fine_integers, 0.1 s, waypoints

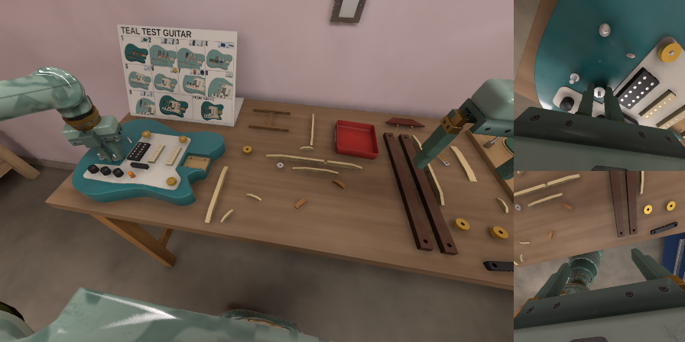R 393 -265 1120, 0 0 -100, 0 -100 0, 110. L 465 493 920, 0 0 -100, 39 -92 0, 19. Base. Head 10 52. Camera 145 13 1357, 61 11 -79, 17 -98 0
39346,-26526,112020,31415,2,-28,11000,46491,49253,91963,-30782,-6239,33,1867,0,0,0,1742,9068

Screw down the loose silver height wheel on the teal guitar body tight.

39277,-26516,112077,31414,5,-9,11000,46343,49346,92034,-31331,-1791,28,0,3,38,2,1725,9079
